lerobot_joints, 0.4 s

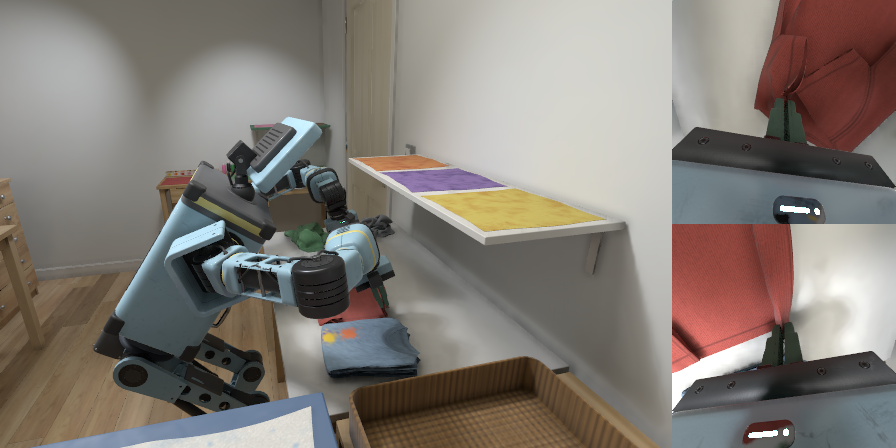R joints 144 57 -106 126 -101 77 -17, 504 -248 49, 36 -1 -93, 93 -6 36, 4. L joints 141 28 -95 114 87 -85 -3, 499 76 85, 30 -2 -96, -96 -2 -30, 3. Torso joints 274. Base. Camera 169 -1121 598, 22 92 -33, 97 -23 -1
{"right_j1.pos": 144.2, "right_j2.pos": 57.1, "right_j3.pos": -105.7, "right_j4.pos": 125.8, "right_j5.pos": -101.4, "right_j6.pos": 77.2, "right_j7.pos": -16.6, "right_grip.pos": 4, "left_j1.pos": 141.2, "left_j2.pos": 28.1, "left_j3.pos": -94.7, "left_j4.pos": 114.0, "left_j5.pos": 87.0, "left_j6.pos": -84.7, "left_j7.pos": -3.0, "left_grip.pos": 3, "t1.pos": 274.3, "forward.pos": 0.0, "left.pos": 0.0, "turn_left.pos": 0.0}

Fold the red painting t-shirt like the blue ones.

{"right_j1.pos": 143.8, "right_j2.pos": 59.4, "right_j3.pos": -106.1, "right_j4.pos": 132.1, "right_j5.pos": -107.7, "right_j6.pos": 77.3, "right_j7.pos": -11.6, "right_grip.pos": 5, "left_j1.pos": 141.5, "left_j2.pos": 29.1, "left_j3.pos": -93.3, "left_j4.pos": 121.6, "left_j5.pos": 89.1, "left_j6.pos": -86.7, "left_j7.pos": 1.0, "left_grip.pos": 5, "t1.pos": 274.2, "forward.pos": -0.2, "left.pos": 0.0, "turn_left.pos": 0.0}
